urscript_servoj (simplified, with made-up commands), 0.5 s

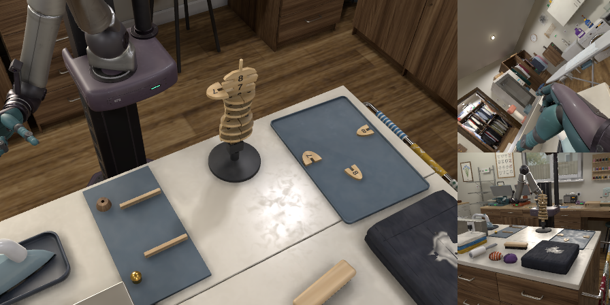R joints 40 28 -31 136 -31 -87 107, 369 -345 1157, 100 5 3, 5 -99 14, 72, tips 15 -12 123, 15 106 124, 7 44 74, -10 40 66, -22 39 59. Torso joints 714. Base. Camera 1204 -297 1950, -56 34 -75, 51 86 1
servoj([0.7018, 0.4816, -0.5332, 2.3691, -0.5380, -1.5158, 1.8599])
rq_move(63)
set_thumb([0.015, -0.012, 0.123])
set_index([0.015, 0.106, 0.124])
set_middle([0.007, 0.044, 0.074])
set_ring([-0.010, 0.040, 0.066])
set_little([-0.022, 0.039, 0.059])
set_torso([0.714])
set_base([0.000, 0.000, 0.0000])

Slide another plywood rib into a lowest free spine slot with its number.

servoj([0.7020, 0.4817, -0.5334, 2.3684, -0.5382, -1.5142, 1.8608])
rq_move(64)
set_thumb([0.015, -0.013, 0.123])
set_index([0.015, 0.105, 0.124])
set_little([-0.021, 0.039, 0.059])
set_base([0.000, 0.147, 0.0025])
